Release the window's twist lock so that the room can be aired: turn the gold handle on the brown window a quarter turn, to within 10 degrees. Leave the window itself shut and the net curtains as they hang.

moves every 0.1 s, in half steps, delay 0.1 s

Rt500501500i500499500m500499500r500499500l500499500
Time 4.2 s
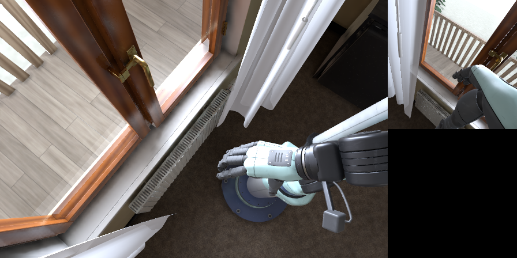C575 R529642259480595477407489534096t515488623i521606624m504606625r487607622l472604602e647644288

R496504511499506502500t500512501i500488501m500488500r500488500l500491505
R490510526496514505500t500512501i500486501l500492504
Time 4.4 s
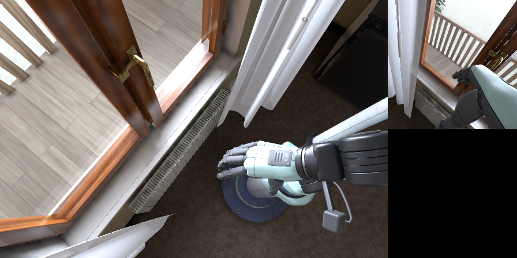C575 R529642259480595477407489534096t515489623i521604625m504605625r487605622l472603603e647644288

R481518549492524510500t500514501i500487500m500488500r500489500
R472526566489534513500t500513500i500488500m500488500r500488500l501489503
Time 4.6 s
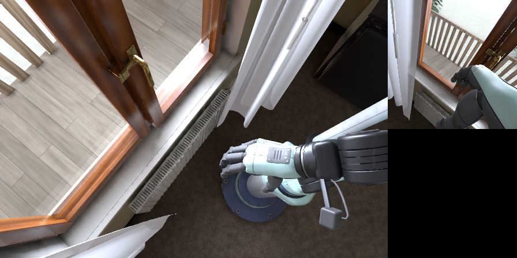C575 R528643261478595477408488538079t515499624i521592625m504595625r488595622l472595607e647645287

R466530581488540515500t500513500i500488500m500488500r500488500l500487502
R465534585487544517500t500512500i500488500m500488500r500489500l500488501
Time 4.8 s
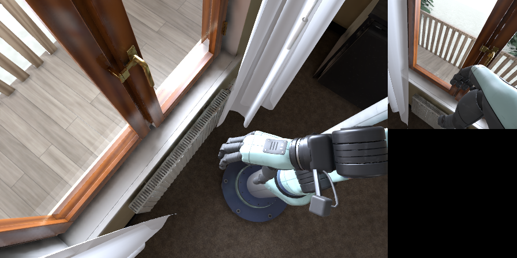C575 R526645267472593476413486547063t515508625i521585625m504587625r488588622l473588610e649645286

R464534589487544517500t500504500i500495500m500493500l499493499
R462534588487544517500t500502500i500496500m500495500r500495500l499499499
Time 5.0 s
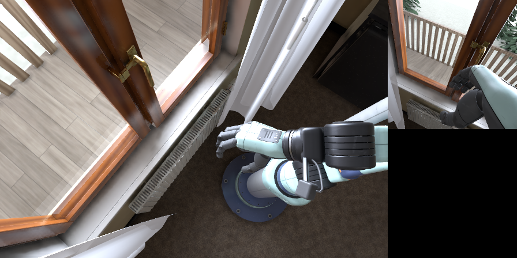C575 R523648274465591477420484558049t515515625i521578625m504580625r488581622l473579610e651646284

R460532587487544517500t500502500m500496500r500496500l500499500
R456532586486544518500t500503500l500499500
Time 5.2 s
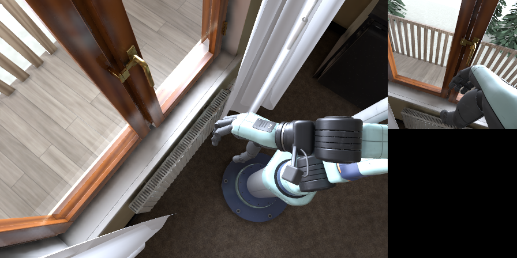C575 R519650281458588478428483568047t515515625i521576625m504578625r488579622l472579609e652646281

R454530585486546518500t500505500i500497500r500498500
R452530585486546518500t501513498i500493499m500496499
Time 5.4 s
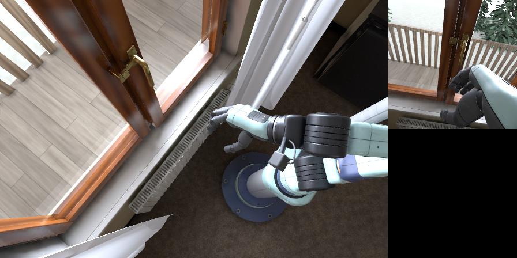C575 R515653288452585480438483576043t515517625i521575625m504576625r488577622l472578609e651646278

R451528584487546517500t500501500i500501500m500500499
R449526583487544517500t500497500m500501500
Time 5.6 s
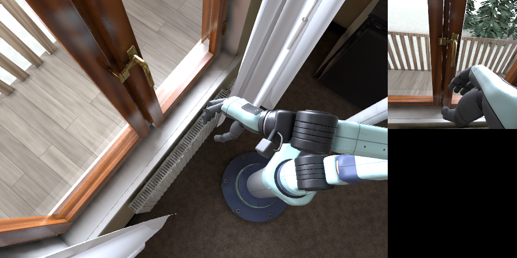C575 R511655295445582483449483584033t516524624i521571625m504574625r488576622l472578609e649644274

R445524582487544517500
R442522583487544517500
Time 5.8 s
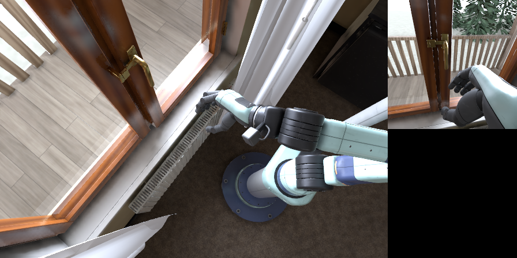C575 R507657302440579487461484591040t515520624i521575625m504575625r488576622l472578609e645642271

R437522581487546517500
R433520579486546518500
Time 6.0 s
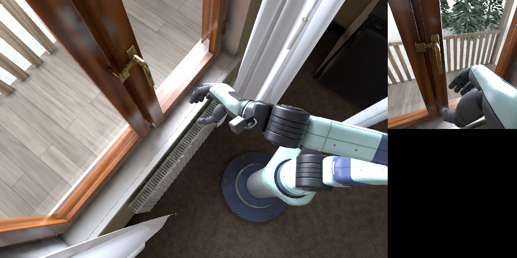C575 R502659308435576492473486595041t515519624i521575625m504575625r488576622l472578609e640640268

R429518578486546518500
R425514578486544518500
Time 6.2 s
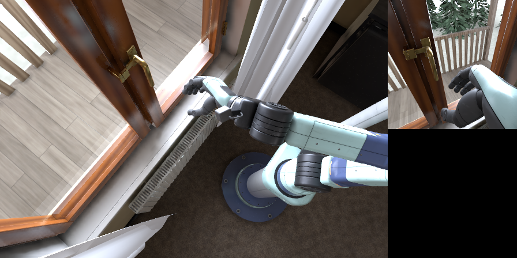C575 R496660315431572498486489598041t515519624i521575625m504575625r488576622l472578609e633638267

R423512573487542517500
R425508567488540515500
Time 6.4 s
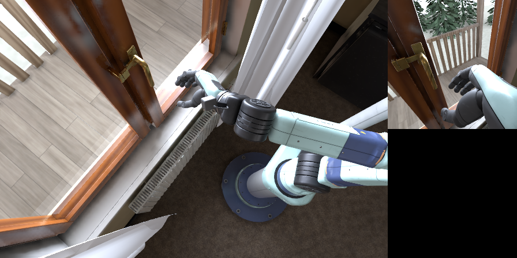C575 R490661321428569504498493600042t515519624i521575625m504575625r488576622l472578609e625636268

R433506558491536513500
R442504546491530512500
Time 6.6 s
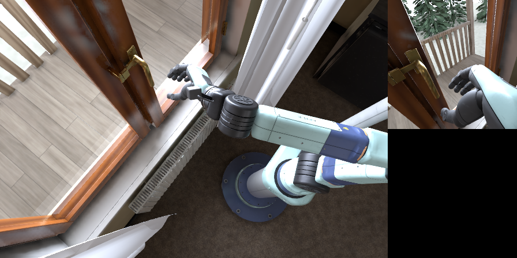C575 R484662327426566510510496599042t515519624i521575625m504575625r488576622l472578609e616634270

R459504534495520509500
R476502519
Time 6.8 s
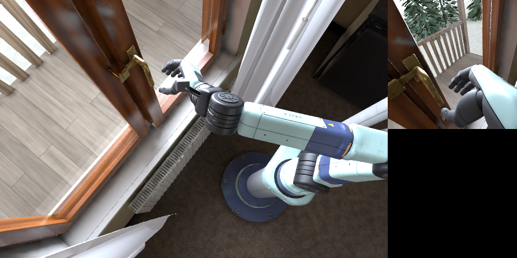C575 R479662331425564514518499598042t515519624i521575625m504575625r488576622l472578609e609634272

hold
hold
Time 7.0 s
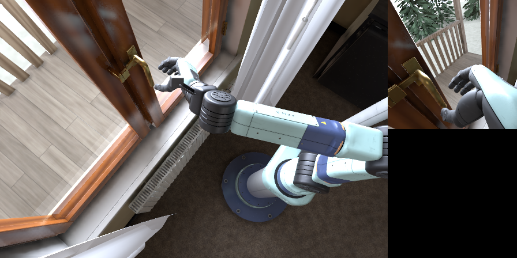C575 R478662332424563516521500598042t515519624i521575625m504575625r488576622l472578609e606634273

hold
R497502501t500501500i500499500m500499500r500498500l500499500
R481514504t500512500i500488500m500488500r500488500l500489500
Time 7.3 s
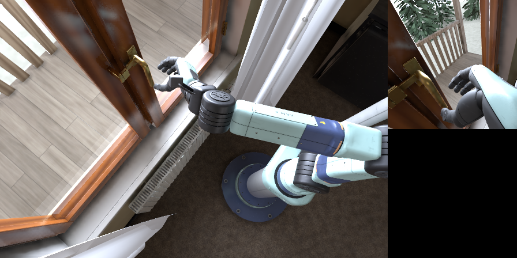C575 R477662333424563516521500598041t515519624i521575625m504575625r488576622l472578609e605634273

R463528507499502502500r500488500l500488500
R451538511t500507500i500492500m500493500r500494500l500493500
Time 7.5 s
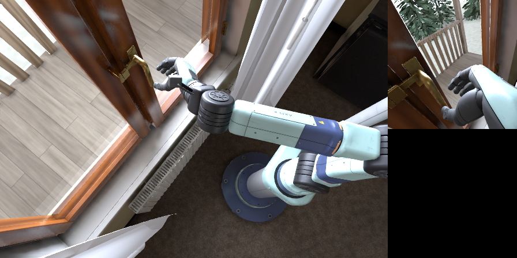C575 R476663333424563516521500598028t515525624i521569626m504569625r488569622l472571610e605634274

R449542510t501510497i500494498m500497499r500496500l500496500
R460534510t500502500i500498500m500497500
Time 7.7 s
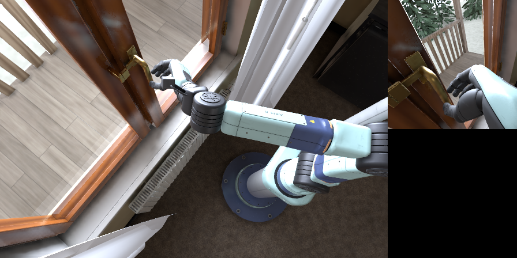C575 R472666334424563517522500598019t515530624i521564625m504564625r488565622l472567609e601634275

R469526507t501510497i500494498m500496499r500495500l500496500
Rt502523491i499487496m500494498r500495500l500496500
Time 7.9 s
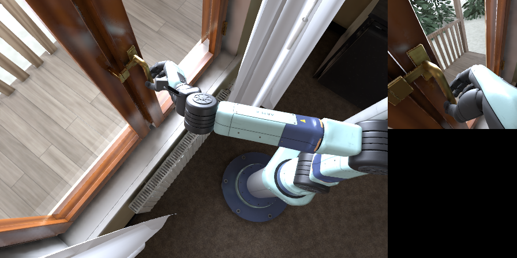C575 R469669334424563517522500598015t516532624i521562625m504562625r488563622l472565609e597634276

R492506503503500499500t503531485i499483493m500492496
R502502507508500495500t501520491i500492497m500495498
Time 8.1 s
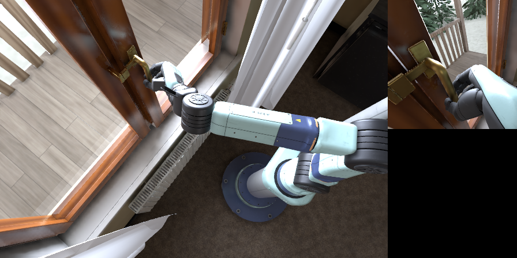C575 R467670334424563516521500598001t517540621i520553622m504560624r487560622l472562609e595634277

R508500514515500489500t500511497i500498500r501494498l500497500
R515498521524500481500t499504499i500502501m500497499r501495498
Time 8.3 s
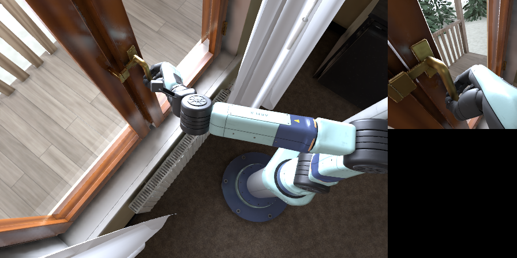C575 R467670335425563518521498598000t517541621i521551622m504560624r487560622l472561609e594634277

R520496527531502475500t498502500i500503502m500500501r500497499
R524494533537502471500t497501500i500504502m500502502
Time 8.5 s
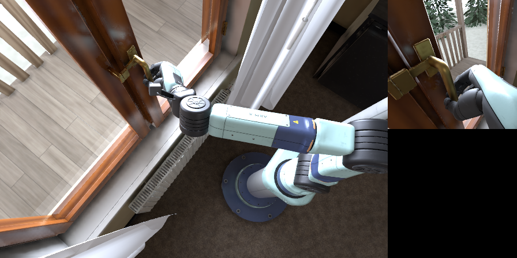C575 R467670336428566522520490597003t518537623i520552622m504558623r488556621l472559609e594634277

R524492533539502470500t496496501i500509503m500504502r499507501l500506500
R524490533539502470500
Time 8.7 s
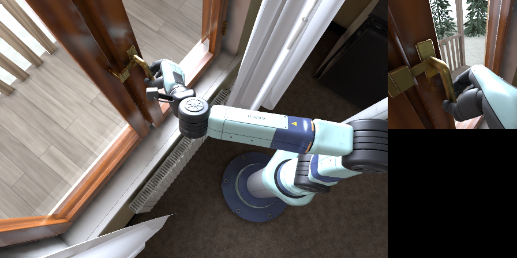C575 R469670338433569529520479596011t519531624i521556624m504559625r488556621l472559609e593634277

R523490530539502470500t494502500
R523488530540502468500t492507499
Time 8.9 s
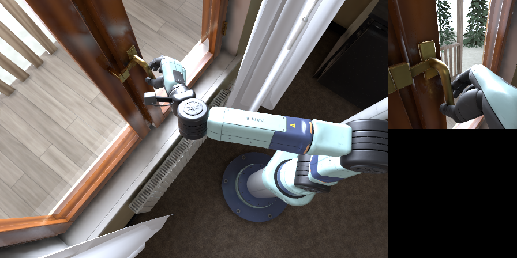C575 R471669340439570536518467593022t521524626i521561626m504562625r487562622l472564609e593634277

R523488530540502468500t491511498
R521484529540500468500t490514497
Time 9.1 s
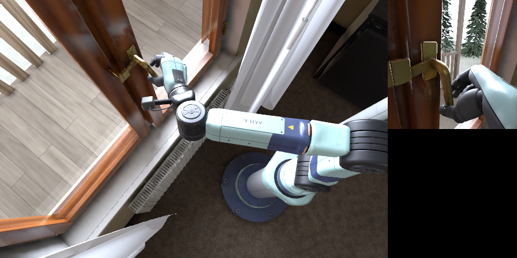C575 R472668342445571544515456589025t520522626i521562626m504562625r487562622l472565609e592634277

R521482529540500468500t489515497
R519480529542502469500t490515496
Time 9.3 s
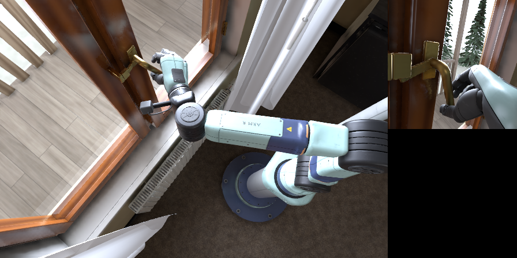C575 R473666344451570551510446583022t519525626i521562626m504562625r487562622l472565609e592634277

R520478527542502469500t490515496
R520476527542502469500t491515496
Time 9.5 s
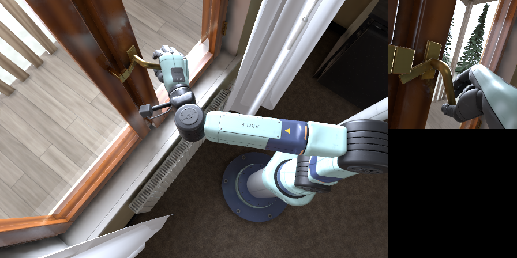C575 R474665346456568559505436577019t516528625i521562626m504562625r487562622l472565609e591635277

R519472524540502468500t492514496
R517470522540502468500t493514496
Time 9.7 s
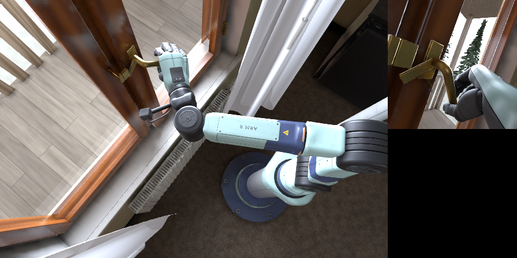C575 R476663348462564567500428569017t514530625i521562626m504562625r487562622l472565609e591635277

R516468519542500469500t494513496
R514466518541500471500
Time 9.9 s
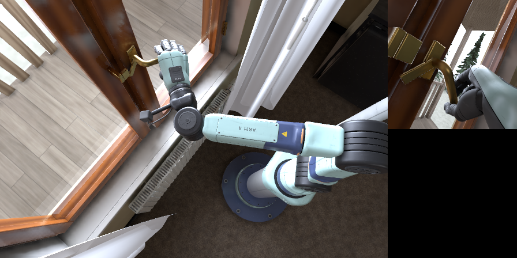C575 R477661349468560573493421561015t513531625i521562626m504562625r487562622l472565609e590635277

R513464516541500471500t496512496
R511462515541502471500
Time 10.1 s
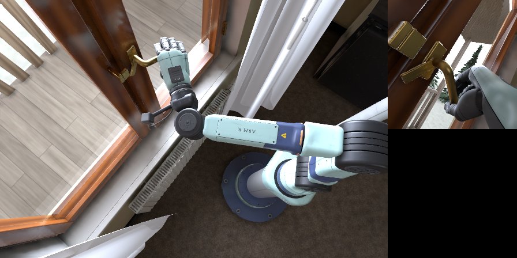C575 R477659350472554580486416552015t513532625i521562626m504562625r487562622l472565609e590635276

R508462512542502469500
R507462509542502469500t497511496
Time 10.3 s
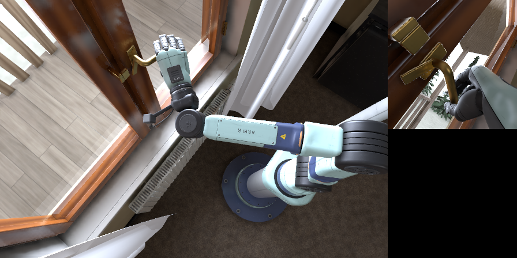C575 R478656351476547585480412543015t513532624i521562626m504562625r487562622l472565609e590635276

R506460507539500470500
R505462504536500473500t498512496
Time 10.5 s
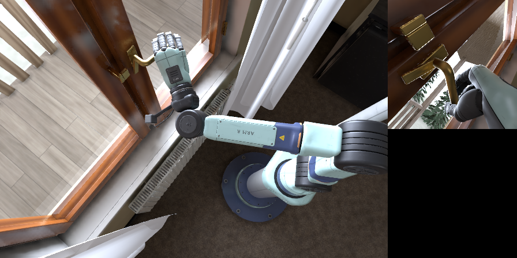C575 R479653352480539590472410533015t512531624i521562626m504562625r487562622l472565609e590635276

R503464503533500474500t499512496
R502470501527500480500
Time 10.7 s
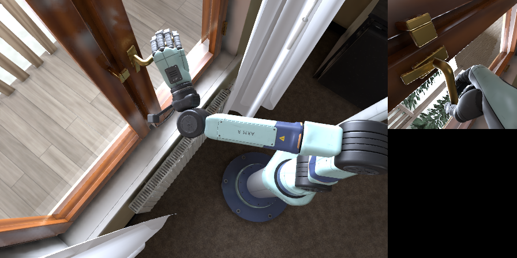C575 R479651352483531593465409524016t512531624i521562626m504562625r487562622l472565609e590635276

R502476501520500486500t500513496
R504486501505500498500
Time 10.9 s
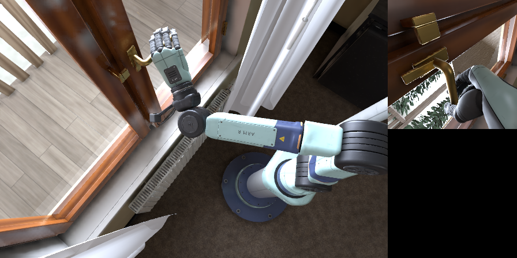C575 R479649353485525595460410517016t513531624i521562626m504562625r487562622l472565609e590635276

R504498501493500506500
Rt500513497
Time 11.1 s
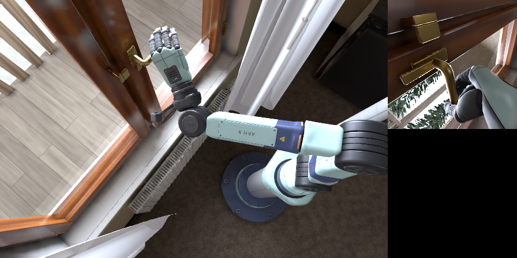C575 R479648353485524596459410516016t513531624i521562626m504562625r487562622l472565609e590635276

R502502501493500506500
Rt500511497
